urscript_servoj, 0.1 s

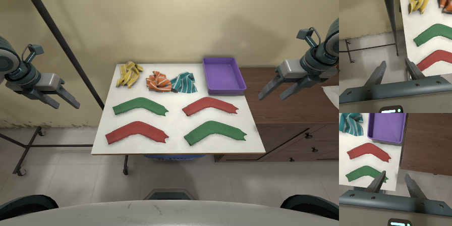R joints 92 74 -87 130 -95 88 -124, 483 -380 1020, 18 0 -98, 0 -100 0, 70. L joints 32 61 -18 131 73 -112 47, 472 399 980, 18 0 -98, 0 -100 0, 70. Torso joints 730. Base. Head 0 56. Camera 125 0 1443, 56 0 -83, 0 -100 0
servoj([1.6135, 1.2887, -1.5233, 2.2706, -1.6566, 1.5298, -2.1608]) # right
rq_move(115) # right
servoj([0.5645, 1.0705, -0.3172, 2.2806, 1.2723, -1.9506, 0.8287]) # left
rq_move(116) # left
set_torso([0.730])
set_base([0.000, 0.000, 0.0000])
set_head([-0.0003, 0.9772])

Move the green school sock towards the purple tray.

servoj([1.6086, 1.2362, -1.5231, 2.2689, -1.6516, 1.5324, -2.1535]) # right
rq_move(105) # right
servoj([0.6151, 1.0474, -0.3699, 2.2573, 1.2689, -1.9603, 0.7780]) # left
rq_move(110) # left
set_base([0.000, 0.000, 0.0001])
set_head([0.0007, 0.9768])
